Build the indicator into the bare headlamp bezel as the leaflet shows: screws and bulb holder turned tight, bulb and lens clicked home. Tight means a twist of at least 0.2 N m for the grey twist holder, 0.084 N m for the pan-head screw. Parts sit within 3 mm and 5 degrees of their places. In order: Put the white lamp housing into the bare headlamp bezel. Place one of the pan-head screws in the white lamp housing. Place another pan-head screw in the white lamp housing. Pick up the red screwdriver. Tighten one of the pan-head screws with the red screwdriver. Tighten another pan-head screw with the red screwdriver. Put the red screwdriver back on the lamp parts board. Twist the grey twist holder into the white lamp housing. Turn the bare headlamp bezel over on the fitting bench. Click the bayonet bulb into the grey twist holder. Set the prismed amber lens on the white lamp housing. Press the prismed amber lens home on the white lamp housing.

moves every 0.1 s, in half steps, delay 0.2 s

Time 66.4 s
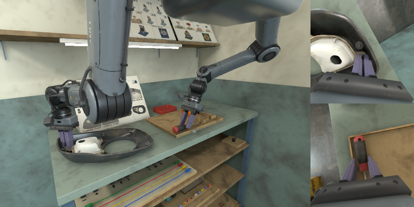C516 R536582446465591476443500582035e627487449 L409581400501600499401501515009e472517341

R500500502500500500465
hold
R500500500
hold
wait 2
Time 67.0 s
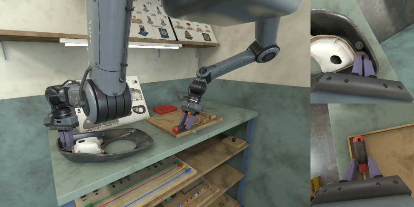C516 R536582446465591476443500582030e626488449 L409581400501600499401501515009e472517341

hold
hold
R502500500500500500510
R502500500500500500504
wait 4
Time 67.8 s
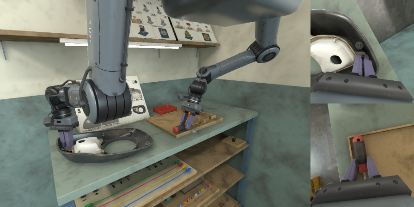C516 R536582446465591476443500582033e627487449 L409581400501600499401501515009e472517341

hold
hold
hold
hold
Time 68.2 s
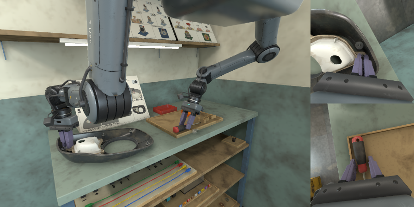C516 R536582446465591476443500582033e627487449 L409581400501600499401501515009e472517341

R503500504
R508500507
R510500510
R512500510
R509500506
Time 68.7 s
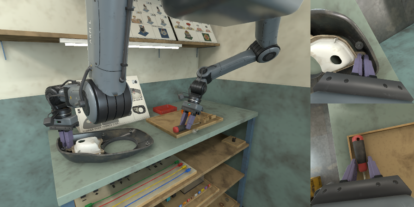C516 R537582447465591476443500582033e627487449 L409581400501600499401501515009e472517341

hold
hold
R500500500500500500466
hold
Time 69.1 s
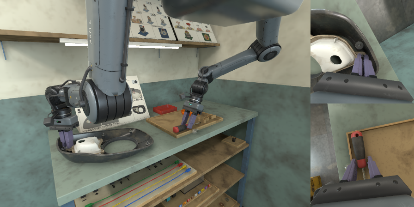C516 R539582448465591476443500582033e628486449 L409581400501600499401501515009e472517341

hold
hold
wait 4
R500488500 L502504500500500500507
R500472500
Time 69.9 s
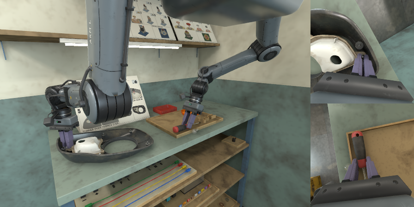C516 R539582448465591476443500582026e628486449 L409581400501600499401501515009e472517341

R502450502
R502434502
R502444500
R500464500 L502502500
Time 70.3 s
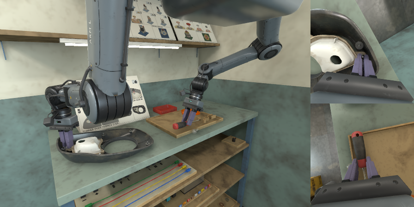C516 R539574448465591476443499582026e631482451 L409581400501600499401501515009e472517341

R502482498 L502492500
R502494500 L502478500
L500464498
L498452500500500502533
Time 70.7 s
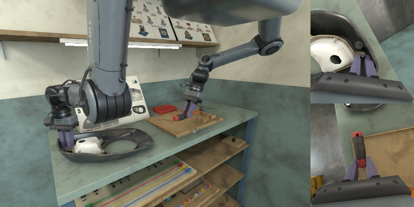C516 R539567448465591476443500582026e632479452 L409578401501600499401501515016e472517340

L503434504502508508500e473500469
L509424504504518518500e471500449
L517436505507532533500
L526454507509544543500
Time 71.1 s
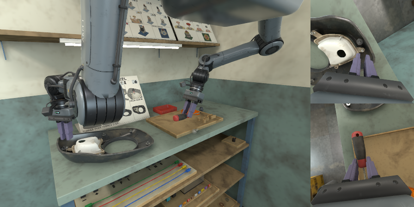C516 R539567448465591476443500582026e632479452 L410567401496600500402496520019e467517332

L531460510512550549500
R498498500 L531456514513550551500
R485492495495498503500 L532454516513550550500
R469482490489494506500 L532454518512552549500e394442434
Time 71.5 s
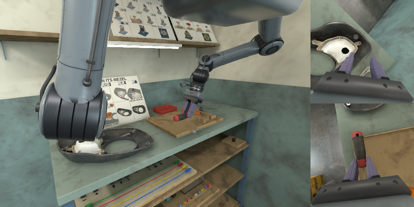C516 R539567448465591476443500582026e632479452 L415556403465593514420463548049e461515311

R447468482482490510500 L536456515512552549500e403442467
R432456475475488515500 L537460509512550549500e438458484
R422448469469486519500 L541466500512548549500e470472476
R417446466467486519500 L544472495513548550500e484474462
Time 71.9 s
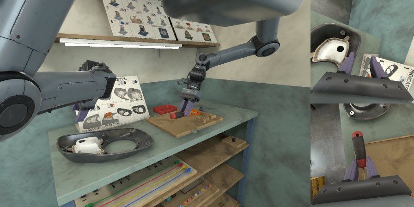C516 R528560444460583462437506578026e625483454 L424545406442569543469433567049e441503301

R415446467471484516500 L545478489513550550500
R415448467475482515500e421502533 L548482484513550551500
R415454467482478514500e414490540 L552488477513550551500
R418458468492476510500e405486536 L555494472513550551500
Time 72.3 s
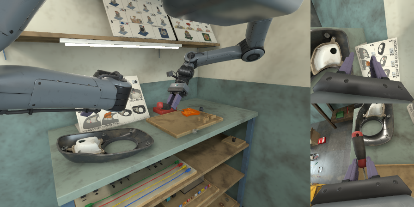C516 R512550437457569442429513569026e609486459 L433540404441546567515425565049e438497292

R417464462501472506500e396472538 L556500466513550551500
R417472462511468504500e385460536 L558502463513550551500
R419482464525464501500e372446531 L562502465513552550500
R420490461535460499500e360430523 L562502465512550549500
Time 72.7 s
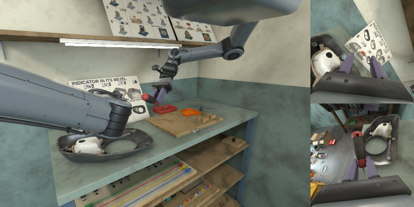C516 R492541428467565431414510550026e586481467 L447539396462516591568439540049e434489285

R419494462542458497500e348418507 L556504464511546545500
R421494465546460496500e340412486 L550504467511542541500
R428494470544462495500e352412465 L534504477508532531500
R437496474538466496500e369422452 L522504487506520517500
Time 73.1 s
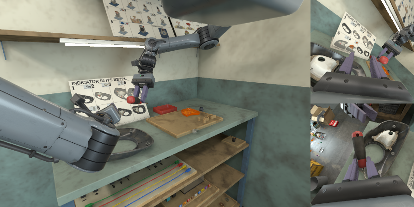C516 R476540421486581444403501526026e553464468 L458539389489501599592462511049e430484282

R455496481526476499500e411442457 L511502496502508508500
R473496489516486499500e449464470
R489498496508494500500e477482486
R496500499
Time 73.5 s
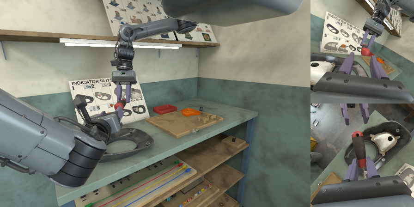C516 R464539416498593464400500504026e532450459 L462540386501498600596474498049e429482283

hold
hold
hold
L501498516
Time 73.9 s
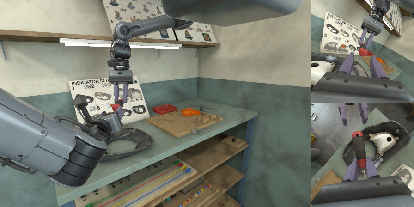C516 R463539415499594466400499502026e532450458 L462540387501498600596474498049e429482283

L503498532502502500500
L504496548504502501500
L503498554
L504498556502502500500
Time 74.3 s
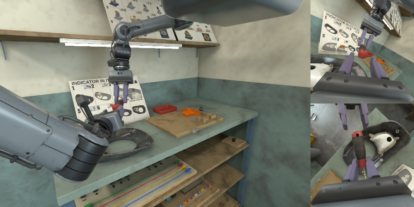C516 R463539415498594466400499502026e532450458 L463539393502496600596474497049e430485285

L503496553502502500500
L502496538
L501498526
L500500518500500500500
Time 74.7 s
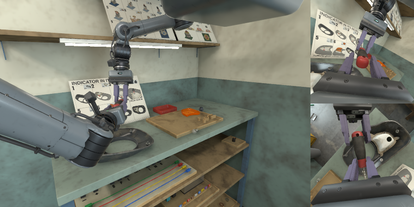C516 R463539415498594466400499502026e532450458 L464538404503495600596474496049e430489290

L499500516
hold
hold
L500500500500500500460
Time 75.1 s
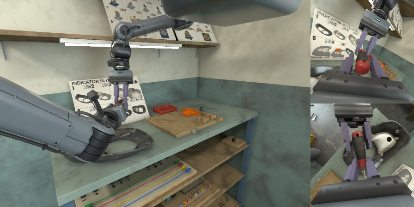C516 R463539415498594466400499502026e532450458 L463538407503495600596474496049e431491292

L500500500500500500460
L500500500500500500460
hold
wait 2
L500500500500500500467
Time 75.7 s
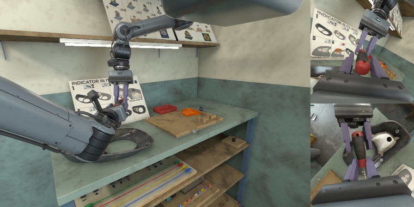C516 R463539415499594466400499502026e532450458 L463539407503495600596474496034e430491292

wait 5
R500500500500500500524
hold
hold
hold
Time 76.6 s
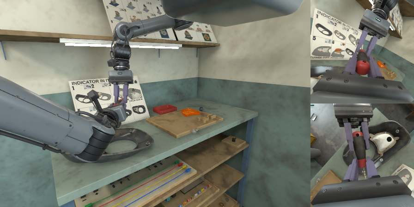C516 R463539415499594466400499502029e532450458 L463539407503495600596474496033e431491292

hold
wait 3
R500492502
R500478508
R501462514
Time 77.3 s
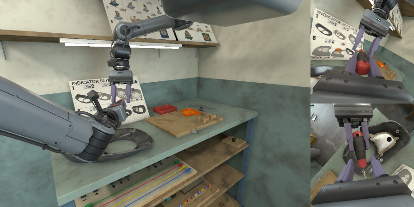C516 R463539415499594466400499502050e532449458 L463539407503495600596474496033e430491292

R504448520500502500500e510454516
R516458517497512507476e540466537 L502498500496500501500
R536486507495528517500 L502494500490502500500
R556516494495544526500 L502490498475504499500
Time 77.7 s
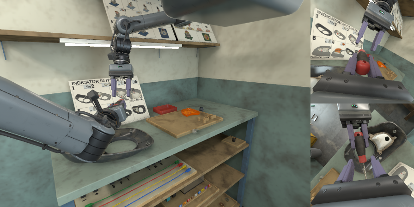C516 R464530418497594466400498504050e536443463 L463539407503495600597474496033e430490292

R565534488494554530500 L501486494457506499500
R559542478490558533500 L500480490445508499500
R548548464491558535500 L503474485436510499500
R529548455494550530500 L503474483436510499500
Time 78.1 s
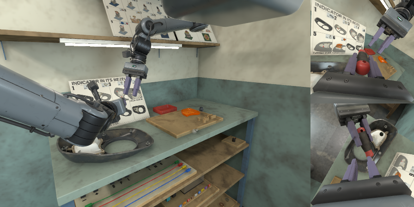C516 R476534417467589468410480538026e566457475 L464536406506520598596473499033e421477289

R506542450494538522500 L501476484444510497500
R489540449495530517500 L499478486451508498500
R484536450497524515500 L499480486453506500500e469460539
R480532451498518511500 L501482485455504499500e466472562
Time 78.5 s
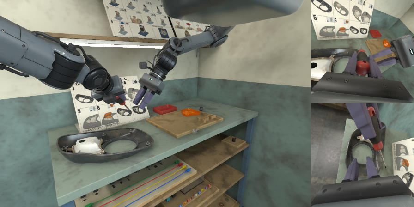C516 R480544408441578480433468567026e579474470 L464531403513560579596472505033e413461289

R472528455500514508500 L498482488456504497500e468482582
R467530452500512508500 L495482487454500495500e467486599
R463536440498514511500 L492480481447488493500e474488620
R459540431498516511500 L490480480445474491500e481480624
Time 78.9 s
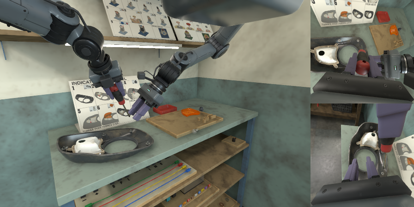C516 R476550397433573487446464576026e574486462 L464526400517582555596474511032e406456305

R456540425498518511500 L486484481453456491500e488476599
R455542430498518511500 L483492485463442491500e492466569
R462546445500516508500 L485502487476434491500e494464540
R469548468500510508500 L484506491487430495500e495466524
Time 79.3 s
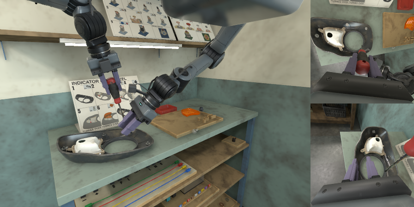C516 R467559382427568495459462583026e563498447 L462522395513595527587476543032e403450325

R480550494 L484508491491430496500e498470519
R488550513500502502500 L484508491491430496500e498470521
R493542516 L484508491491430494500e501466522
R494534511 L482508492491430494500e501468522
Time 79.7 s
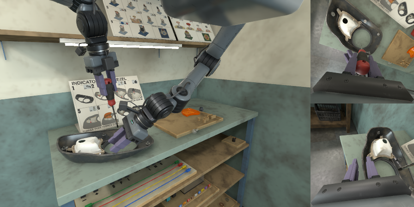C516 R461570377424565500466461586026e558502439 L458524393505598521552479583032e402443330

R496526509 L481508490491430496500e501472522
R498518509500500500474 L483506489491430496500e505476523
R499510504 L483506489491430496500e503472522
L483508489491432496500e502476520
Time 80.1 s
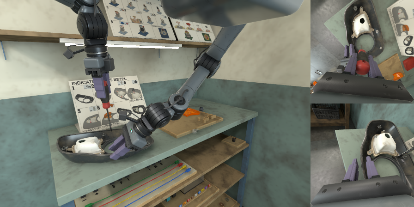C516 R460577380424565500467461586026e558503437 L454526390499599515502485599032e402437334

L483508489491432496500e504474520
L483508489491430496500e502482512
R498500502 L485506489491430496500e501496506
R498502502 L485506489491432496500e500502500
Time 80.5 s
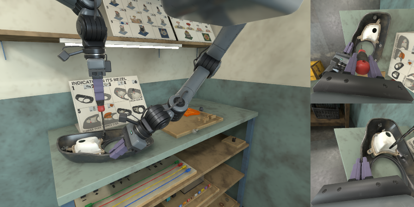C516 R460578380424565500467461586006e558503437 L450528388496600506445493583032e402432338

L488508490491438496500
L488512492493446497500
L492528493496464499500
L495544497498482498500
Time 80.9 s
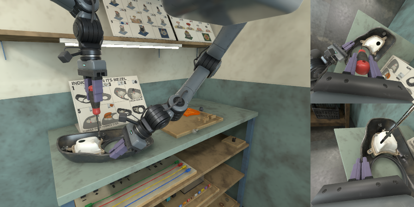C516 R459578380424565500467461586006e558503437 L447529386498600499415499553032e402433338

L500544500500494500500
L500534500
L500518500
hold
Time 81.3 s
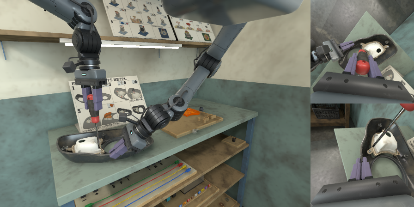C516 R459578380424565499467461586006e558503437 L447538385499600497409500542032e403439339

hold
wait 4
L500506500
L502510500502500502500
L502510500
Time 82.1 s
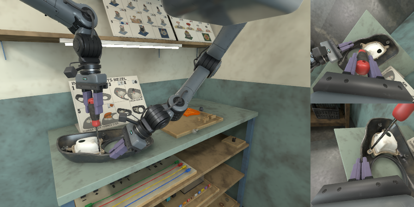C516 R459578380424565499467462586006e558503437 L447540385498600497409500542032e403439339

L502508500
L500508500
L500510500500506500500
L498510500500544500500e501496506
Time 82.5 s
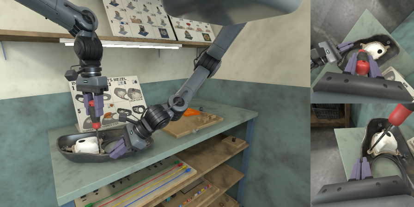C516 R459578380424565499467462586006e559503437 L447542385498600498409499542032e403440339

L498508500502584500500e502494502
L500508500502602500500e500494498
L500508500502598502500e500494500
L500508500500562502500
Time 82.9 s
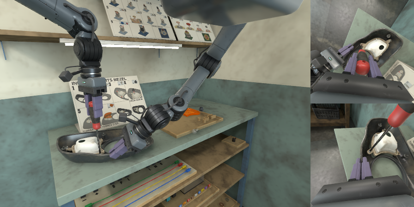C516 R459578380424565499467462586006e559503437 L447542385498600500434499575032e403439339

hold
hold
hold
L500506500502544500500
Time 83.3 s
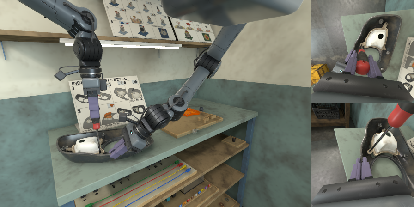C516 R459578380424565499467462586006e559503437 L447542385498600500466499594032e403438339

L500506500502588500500
L500506500502602500500e500492500
Re494498501 L500506502502604500500
L500506502502604500500
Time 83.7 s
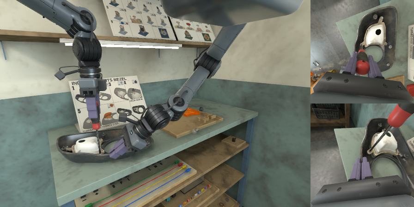C516 R459578380424565499467462586006e559504438 L447542385499600502508499600032e402436339

R500502500 L502506502502602502500
L502506502500602500500e500504498
Re497500495 L502506502502604500500e498518488
L502506500502604500500
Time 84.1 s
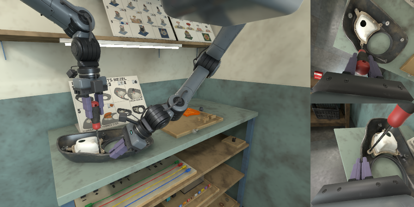C516 R459578380424565499467462586006e558503437 L447542385500600502576498565032e403434339

L502506500502604500500
L502506500502602498500
L502506500500602498500
Re498502498 L504506499502602500500e500508502
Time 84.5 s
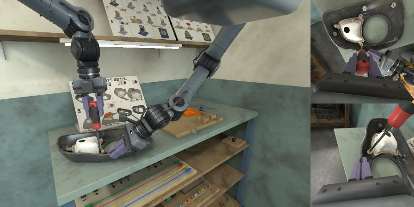C516 R459578380424565499467462586006e558503437 L447542386502600502600498492032e402435338

L504506499502604500500
L504506497500604498500
L502506498500602498500
L504506497500602498500
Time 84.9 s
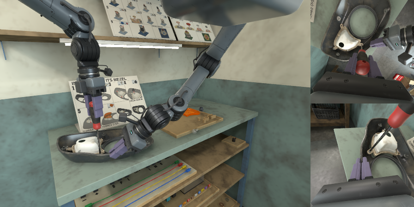C516 R459578380424565500467461586006e558503437 L447542386502600500566498424032e403435340

Re498500498 L504506497500596498500e500510502
L502506498500560498500
L502506498500522498500
hold
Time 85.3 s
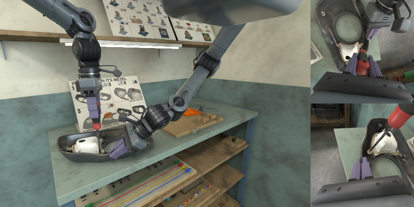C516 R459578380424565499467462586006e558503437 L447542385502600498500498400032e403435341

hold
L502504498500486498500
L502502498500476498500
L502496500500484500500
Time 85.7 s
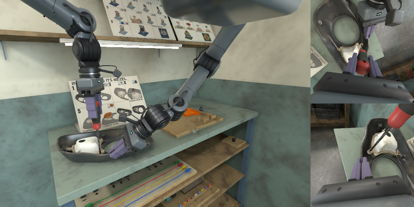C516 R459578380424565500467461586006e558503437 L447542385502600498497498400032e403435341

L502490500500488500500
L498488500500454498500
L494492501498416500500
L496498501498400500500
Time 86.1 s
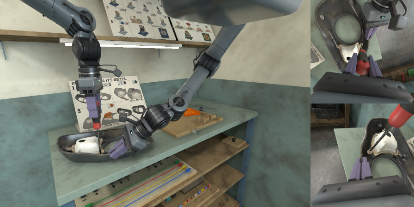C516 R459578380424565500467461586006e558503437 L447541385502600499513499401032e402435339

L500500500500398500500e498504488
L500500498500398500500
L498498502500398502500
L500500502500398500500
